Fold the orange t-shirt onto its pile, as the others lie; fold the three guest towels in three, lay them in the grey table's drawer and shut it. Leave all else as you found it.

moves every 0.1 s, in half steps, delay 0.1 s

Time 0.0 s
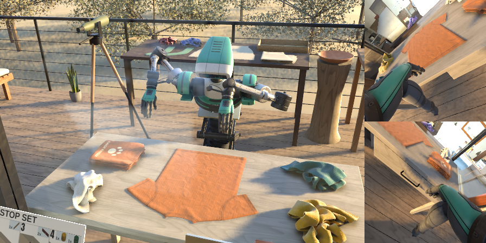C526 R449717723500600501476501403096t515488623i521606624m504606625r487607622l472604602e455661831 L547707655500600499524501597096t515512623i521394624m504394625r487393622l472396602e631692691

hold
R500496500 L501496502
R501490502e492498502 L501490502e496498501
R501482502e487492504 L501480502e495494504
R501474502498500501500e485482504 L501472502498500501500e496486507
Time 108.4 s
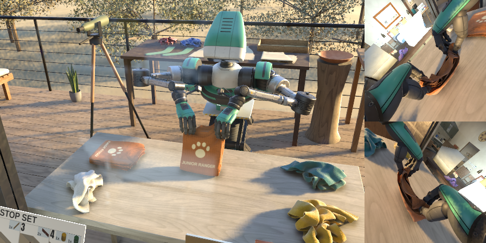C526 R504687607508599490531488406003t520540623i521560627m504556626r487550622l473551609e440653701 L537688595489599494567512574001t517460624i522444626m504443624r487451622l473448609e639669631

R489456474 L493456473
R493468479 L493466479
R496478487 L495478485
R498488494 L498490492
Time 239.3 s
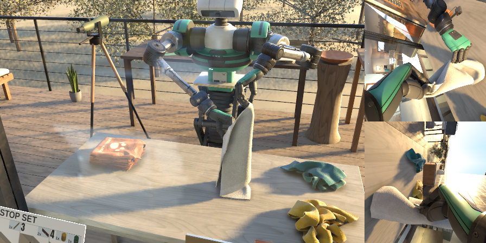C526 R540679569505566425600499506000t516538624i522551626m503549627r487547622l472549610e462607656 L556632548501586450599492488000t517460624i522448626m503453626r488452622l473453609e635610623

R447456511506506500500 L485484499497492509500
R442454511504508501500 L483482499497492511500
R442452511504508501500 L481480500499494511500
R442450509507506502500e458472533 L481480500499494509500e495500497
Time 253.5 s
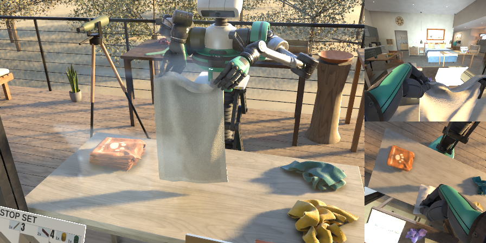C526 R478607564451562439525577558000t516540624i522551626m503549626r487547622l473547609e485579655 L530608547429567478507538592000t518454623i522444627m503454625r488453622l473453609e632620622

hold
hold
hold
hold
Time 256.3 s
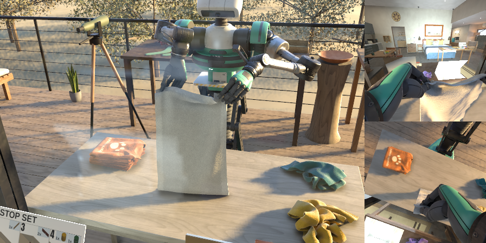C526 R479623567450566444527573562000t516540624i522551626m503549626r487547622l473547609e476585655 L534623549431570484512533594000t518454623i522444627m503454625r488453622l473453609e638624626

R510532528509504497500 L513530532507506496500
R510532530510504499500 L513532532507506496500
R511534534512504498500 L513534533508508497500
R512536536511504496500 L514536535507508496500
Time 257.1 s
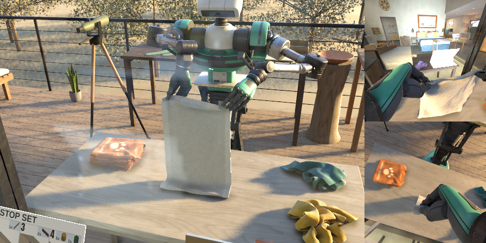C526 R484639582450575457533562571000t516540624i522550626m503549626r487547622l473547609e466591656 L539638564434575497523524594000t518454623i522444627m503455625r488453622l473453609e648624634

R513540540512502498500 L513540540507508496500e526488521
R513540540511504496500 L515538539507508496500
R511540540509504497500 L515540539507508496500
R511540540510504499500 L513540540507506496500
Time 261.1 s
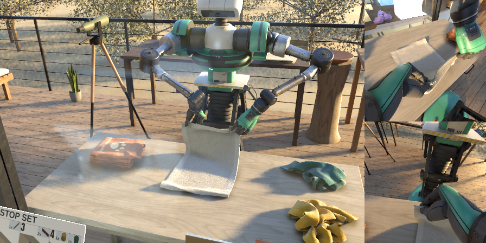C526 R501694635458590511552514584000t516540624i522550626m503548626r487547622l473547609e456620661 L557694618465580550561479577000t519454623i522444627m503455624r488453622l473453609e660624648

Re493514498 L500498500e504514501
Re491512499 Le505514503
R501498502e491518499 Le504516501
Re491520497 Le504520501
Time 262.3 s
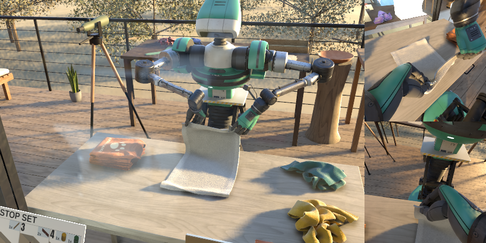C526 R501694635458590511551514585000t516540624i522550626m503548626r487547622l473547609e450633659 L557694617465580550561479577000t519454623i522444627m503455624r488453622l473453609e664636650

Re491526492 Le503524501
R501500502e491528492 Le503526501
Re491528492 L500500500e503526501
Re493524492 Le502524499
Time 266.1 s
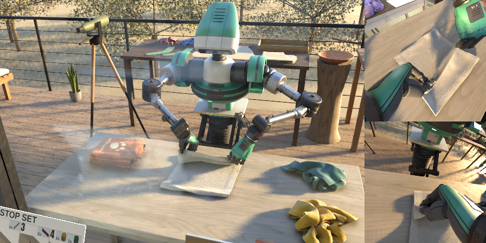C526 R495716602477596515568505573000t516540624i522550626m503549626r487547622l472548609e459654648 L550716583485584552565468569000t519454623i522443627m503455625r488453622l473453609e642670625

R493532479498504494500 L497534480498502494500
R494528483497504497500 L499530484498502494500
R494524489497504497500 L500526487
R494518494499504498500 L501518491499502498500
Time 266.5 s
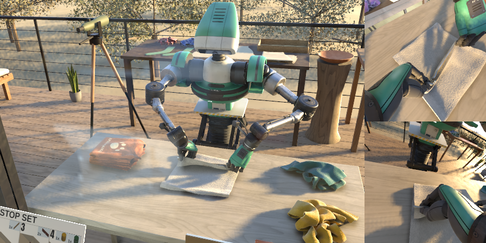C526 R494722599480597514570504571000t516540624i522550626m503549626r487547622l472549609e462657647 L549722580488585552565467569000t519454623i522443627m503455625r488453622l473453609e639672623

R496512495499504498500 L503512495
R497506497 L503508497499500498500
hold
hold
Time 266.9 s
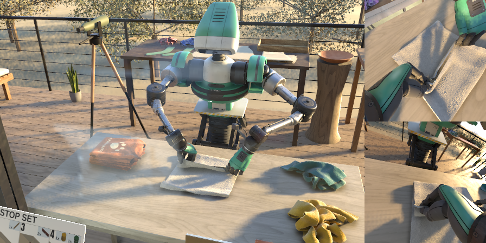C526 R494724598481597515571503570000t516540624i522550626m503549626r487547622l472549610e463659646 L549724579489585552565467568000t519454623i522443627m503455625r488453622l473453609e638673622

hold
R498496501 L503496501499498498500
R499492503 L503494503499494496500
R499488503499502498500 L506490504498492494500
R499484504501502497500 L504486505498488494500
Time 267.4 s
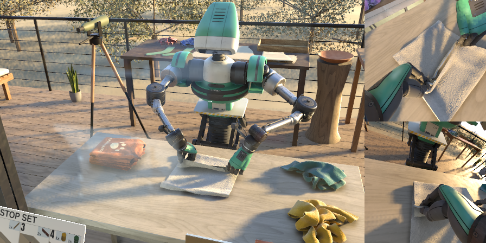C526 R494723598482597514571503570000t516540624i522550626m503549626r487547622l472549610e462659647 L549723579489585551562466571000t519454623i522443627m503455625r488453622l473453609e638673622

R500480506501504497500e489486504 L504482507496484493500
R500478506 L505480509495482491500
R501478508501504497500 L505478509496480489500
R501480510501504496500 L506480511496476489500
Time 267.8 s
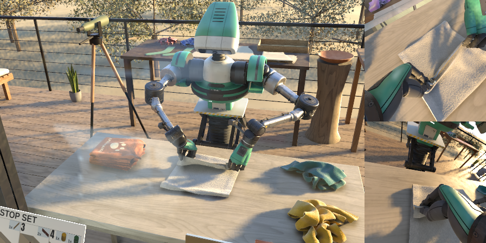C526 R494719599483597516572501569000t516540624i522550626m503549626r487547622l472549610e460657647 L550719581488588547551465579000t519454623i522443627m503455625r488453622l473453609e640670623

R502482512501504496500 L506484511494474489500
R502486512501502496500 L506488513494474487500
R503490514503502495500 L506492513496474487500
R503496514503504495500 L506496513496472487500
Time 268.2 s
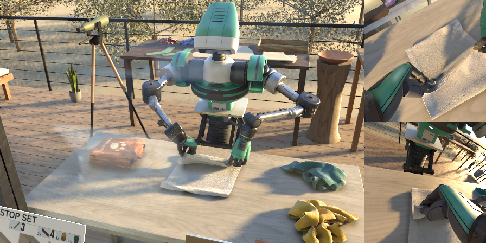C526 R495717602487598516573498569000t516540624i522550626m503548626r487547622l472549610e457656649 L550717583486590541532465588000t519454623i522444627m503455625r488453622l473453609e641669623

R501498516 L507498515494472487500
R502498518501504496500 L508500516494472487500
R502500518501504496500 L510500516495470485500
R502500518503504495500 L509500514495470485500
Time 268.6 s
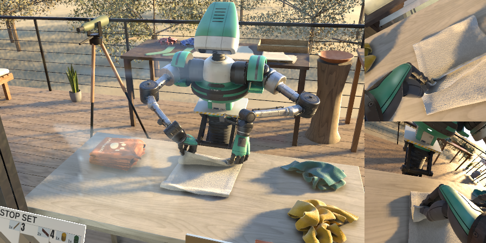C526 R496717605489598517574496567000t516540624i522550626m503549626r487547622l471550610e454657651 L551717585486593534510467594000t519454623i523444627m503454625r488453622l473453609e640669623

R500500513503504495500 L508502510495472485500
R498502507501504496500 L506504506496474487500e485500488
R495504504501504497500 L505506503496476489500
R494508502501504497500 L506508500494478489500
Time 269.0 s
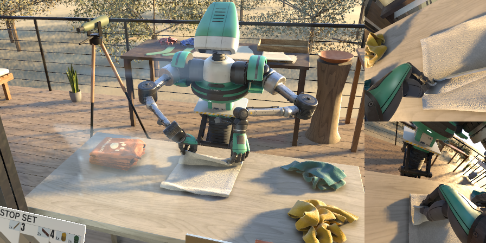C526 R497717606492598519574493566000t516540624i522550626m503549626r487547622l471550610e452658652 L551717587488595530492469595000t519454623i523444627m503454625r488453622l473453609e638670621

R494512500501504497500 L506516498494480489500
R493516498501504497500 L505520496496482489500
R492518496 L505522496497482491500
R492518496499504498500 L506522494497484491500
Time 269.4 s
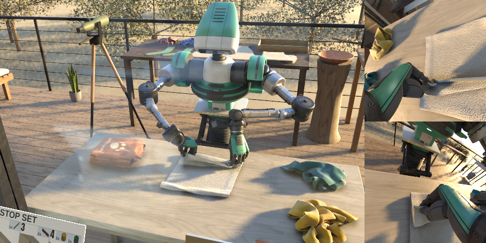C526 R497721606494598520575491565000t516540624i522550626m503549626r487547622l471551610e453660652 L551720586490596525478473594000t519454623i523445627m503454625r488453622l473453609e634671619

R492514496499504498500e500502500 L506520494497486492500
R492512494 L506516494498488494500
R492510496499504498500 L507514496498490494500
R493508498 L507510496500494494500
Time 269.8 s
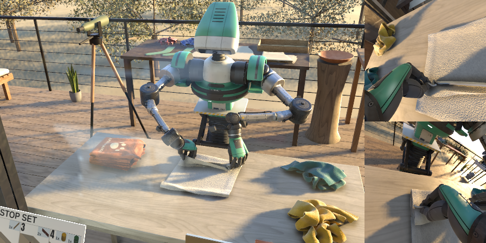C526 R497724605495598520576490565000t516540624i522550626m503549626r487547622l470551610e455661651 L551724585491597523469476592000t519454623i523445627m503454625r488453622l473453609e630674618

R491502499 L508506497
L508504499499496496500
hold
hold
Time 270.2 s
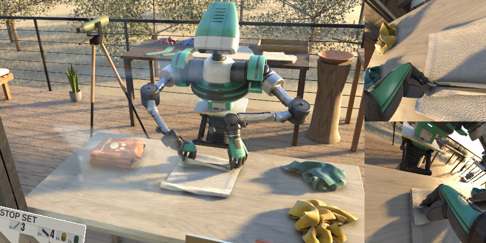C526 R496725605496598520576490565000t516540624i522550626m503549626r487547622l470551610e455661651 L550724585491597522467476592000t519454623i523446627m503454625r488453622l473453609e630674618

R495494504500502500500 L509500501502502499500
R496488506501500502500 L509494503503504501500
R497480509499500504500 L511486507504508505500
R500474513497500505500 L511478513504512507500
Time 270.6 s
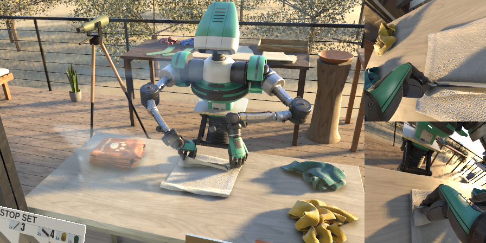C526 R496723606494598520575491566000t516540624i522550626m503549626r487547622l471551610e454660651 L551723585490597524472474592000t518454623i523446627m503454625r488453622l473453609e632673618

R501466516498498507500 L510470518505514509500
R504462518498498507500 L509466520506518513500
R507460521499498509500e484472508 L510464522509520514500
R508460523499496509500e484470508 L510464524509522514500
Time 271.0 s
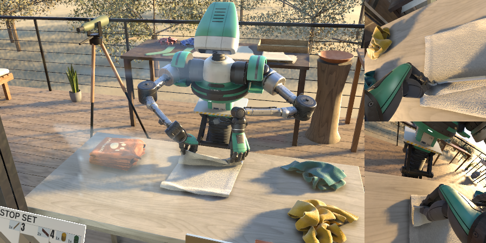C526 R497717608489598518574496568000t516540624i522550626m503549626r487547622l472550610e452658652 L552717589485595529485469594000t518454623i523445627m503454625r488453622l473453609e637671621

R506462525499496509500 L510464524508522516500
R509466527499496509500 L509468527508522516500
R509466527499496509500 L509468527508522516500
R510468528499496509500 L510470528508522516500
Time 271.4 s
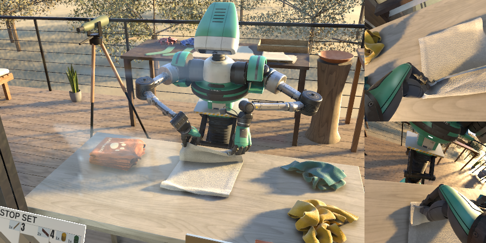C526 R499709614480597517571502571000t516540624i522550626m503548626r487547622l473548609e449651654 L553709595480590538506463593000t518454623i522445627m503454625r488453622l473453609e646666626

R510470530499496509500 L511470532507520515500
R514472535500496506500 L513470538506518513500t503467480
R515470539500496506500e490478508 L513470540506516513500
R514472542500496506500 L514472542506516513500
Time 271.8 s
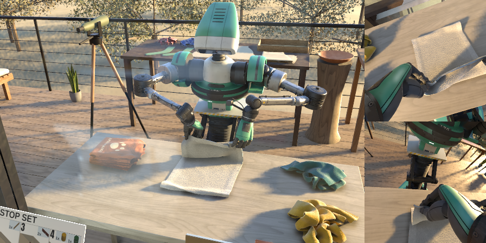C526 R502702621474595515568507573000t516540624i522551626m503548626r487547622l473548609e447647655 L555703603476586544522460589000t518454623i522445627m503455625r488453622l473453609e653661632

R514474542500496506500 L513474540506518513500
R515476539500496506500 L513474538506518513500
R513478533498496507500 L511478534506516513500
R511482528498496507500 L508482529506516511500
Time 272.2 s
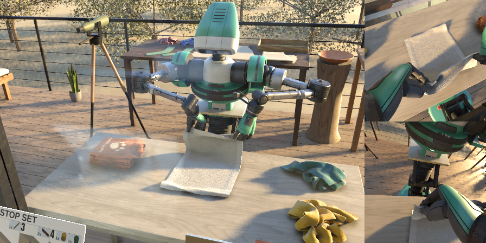C526 R504698628470594513565510575000t516540624i522551626m503548626r487547622l473547609e445645657 L558698610475583550535459585000t518454623i522445627m503455625r488453622l473453609e657657637

R507490521500496506500 L506490519508516510500
R504496513500496506500 L504496511506514511500
R501504504 L503504503504508507500
R502512499 L502512499
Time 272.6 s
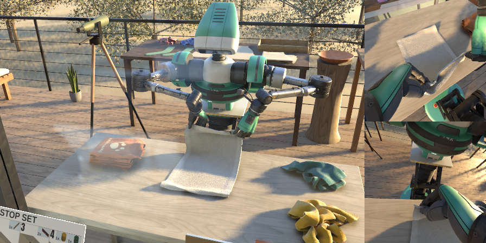C526 R505696632465593511563514577000t516540624i522551626m503548626r487547622l473547609e445643657 L559697614475579556547459578000t518453623i522445627m503455624r488453622l473453609e661653642

R501520497e505500496 L501520497
R499526496e503504497 L501526496
R497526492501502497500 L500528494497500499500
R496526489503502495500 L499526490
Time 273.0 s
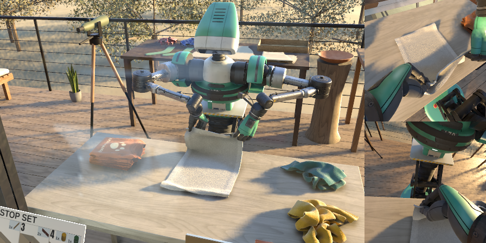C526 R505701632465593512563514577000t516540624i522551626m503548626r487547622l473547609e446644656 L559701613475579557547459578000t518453623i522445627m503455624r488453622l473453609e660654642

R494526481502504493500 L496526482499500496500
R490530476501506491500 L492530475498500494500
R487530468501506489500 L490530470
R486530465501506489500 L490530465496500495500e479518475
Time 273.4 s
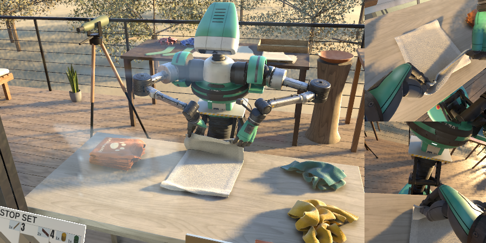C526 R504707626472595515567508574000t516540624i522551626m503548626r487547622l473547609e446649656 L558708608477580555545458579000t518453623i522445627m503455624r488453622l473453609e657659638

R488530464503506491500 L490530463496500495500
R486530465503506491500 L490528465496500495500
R487530467501506491500 L492530469498500494500
R487528468501506491500 L490530472498500494500
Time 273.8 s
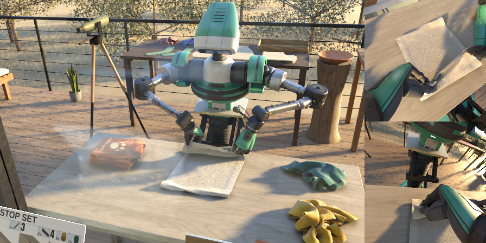C526 R502713620479596518570502572000t516540624i522550626m503549626r487547622l473548609e447653655 L556714601480582554544458580000t518453623i522445627m503454625r488453622l473453609e654662634

R488526470501506491500 L490528472496500495500
R488526470501506489500 L490526472
R489524472501504491500e513512494 L493524473497500497500
R490522476502504493500e514510491 L494522477498500494500
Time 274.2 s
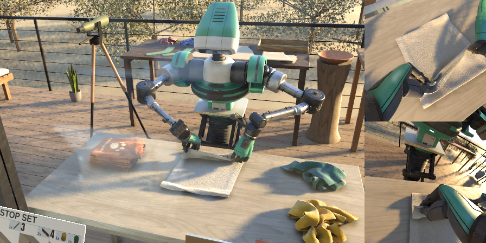C526 R499720612487597520573495568000t516540624i522550626m503549626r487547622l473548609e451658653 L554721594483583553543458580000t518453623i522445627m503454625r488453622l473453609e648668629

R490516478502504493500e513510494 L494518481
R490514482500504494500e509510497 L495514485497498497500
R494510487501504496500 L498510488
R496508493 L500508494499500498500
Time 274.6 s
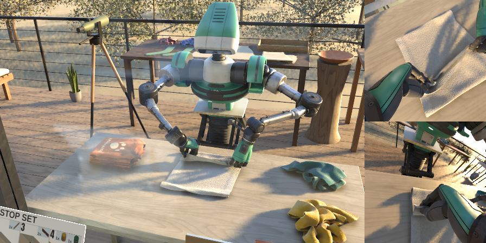C526 R498723608492597522574491567000t516540624i522550626m503549626r487547622l472549609e454660652 L552724591484584551541458581000t518453623i522445627m503454625r488453622l473453609e645670627

L501504497
hold
hold
hold
R500498500497502499500t504533482i497480490m502490493r500502500l500501500 L503500501497498499500t502472483i496525488m502507495r499498500l499497500
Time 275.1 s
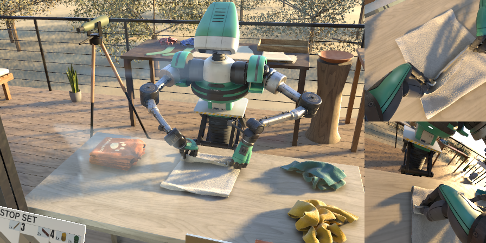C526 R498724608492597522574491566000t516540624i522550626m503549626r487547622l472549609e454661651 L552724590485584552541458581000t518453623i522445627m503454625r488453622l473453609e645670627

Rt501512494i499498498m501506499r499511501l498511501 L503500501493496498500t499493495i498508496m500493500r498485503l497488502
R498500501496502499500t499486500i499517500m500522501r499520501l498524501 L503500501488494496500t497519502i500488499m500479501r499479502l498476502
R496500499494502502500t499477501i499522500m500521500r500522500l500525500 L503500501486492496500t497529502i499481498m500476501r500480499l500476500
R496500499494502502500t500474501i499520499m501516498r501514499l502519498 L502498499484490497500t497533503i498481498m501479500r502488498
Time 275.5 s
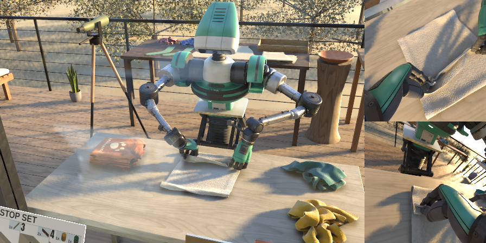C526 R498724608493598520575492566001t515540623i521556626m503557626r486557623l471560611e453661652 L552725590485587547538461584000t517454621i523441627m503448624r486440624l471440611e645670627

R497500499492500501500t500486500i500512499m501510498r501509499l502508498 L500498500484490495500t499519501i498487499m502485500r502488498l501492499
R497502497492500501500t500496500m501505499r501506499 L499500498482490496500t500505500i499496500m501493500r501488499l501496499
R496502495494502500500i500501500 L499500496482490496500t500499500i500501500r500490499
R496502495494502500500r500502500 L501500496482490496500r500493499
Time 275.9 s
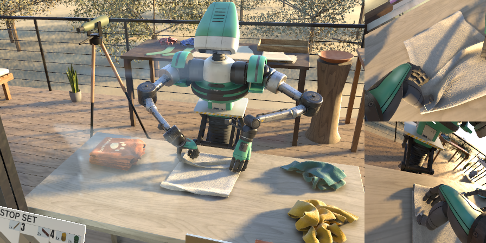C526 R497725607492599515575496566043t515517624i521576625m504575625r488575622l473578609e451660653 L553725589484593533530473591045t515484624i521423625m504424625r488423621l473423609e647669629

R496500495492500501500t500501500 L500500494482490496500r500497500l500499500
R496500495492500501500 L500500494482488496500t500499500r499503501
R494500494494502502500 L500500494484488495500r499505501
R494502494494502502500 L500502494484490495500
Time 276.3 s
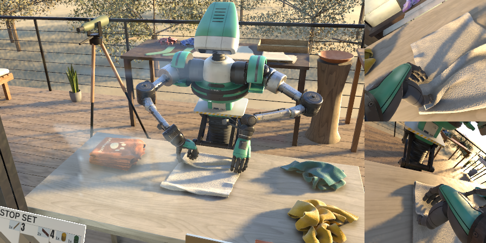C526 R496725606492599510576500565042t515518624i521576625m504575625r488576622l473578609e449660654 L553725587485597521522483596043t515482624i521425625m504424625r488419621l473422609e647670629

R493502492494502500500 L501502489484492495500
R494500487496500499500 L501502485488494496500r500501500
R492500482496500501500 L501502478492496496500
R490500476 L501502472493496498500
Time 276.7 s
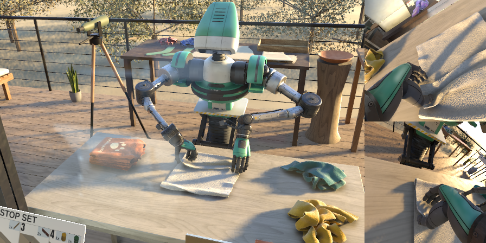C526 R494725604491599506576503564042t515518624i521576625m504575625r488576622l473578609e449659655 L553725585488599509516493599043t515482624i521425625m504424625r487423621l473422609e646672628

R487500473498500501500 L501502466493496498500
R485502469498500501500 L502502463493496498500
R485500469 L501502464494496500500
R486500471496500501500e520494485 L499500466494496500500
